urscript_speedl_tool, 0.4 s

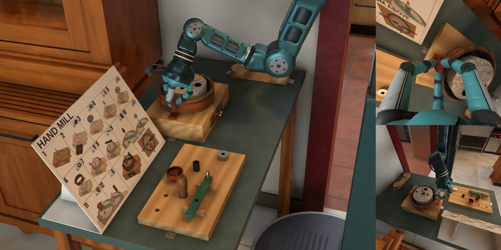R -98 848 1358, -24 95 20, 36 -10 93, 13, tips 0 -14 151, 13 7 151, -13 8 151. Base. Camera 1785, -3 57 82, 100 6 0

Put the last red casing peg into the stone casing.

speedl(in_tool([0.000, 0.013, 0.009, -0.06, -0.08, 0.01]), a=5)
rq_move(254)
set_thumb([0.000, 0.000, 0.000])
set_index([0.000, 0.000, 0.000])
set_middle([0.000, 0.000, 0.000])
set_base([0.000, 0.000, 0.000])
